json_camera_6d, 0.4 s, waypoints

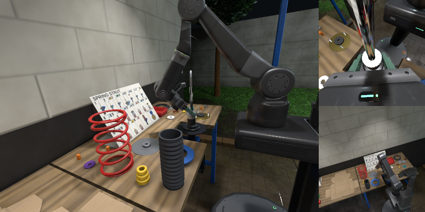R 179 36 852, 75 58 32, 18 28 -94, 57. Base. Camera 418, -8 -95 -30
{"arm": {"position": [0.179, 0.036, 0.852], "rotation": [0.633, -0.767, -0.104, 0.182, 0.278, -0.943], "gripper": 0.057}, "base": [0.000, 0.000, 0.000]}

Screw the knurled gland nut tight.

{"arm": {"position": [0.180, 0.035, 0.853], "rotation": [0.600, -0.648, -0.469, -0.359, 0.305, -0.882], "gripper": 0.047}, "base": [0.000, 0.000, 0.000]}
